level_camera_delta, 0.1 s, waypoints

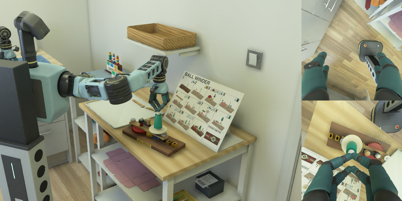R 42 636 1382, 2 100 -2, -92 2 39, 0, tips 18 -5 129, 19 6 130, -19 4 131, -19 -6 130. L -801 576 1744, 0 100 0, 94 0 -34, 112, tips 19 66 131, 19 -66 131, -19 -66 131, -19 66 131. Base. Camera 1620, 0 40 92, 100 0 0

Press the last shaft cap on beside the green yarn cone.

R500506500502500502500t501495501i500502499m500503498r500498499 L501499500500500500500 B500500500
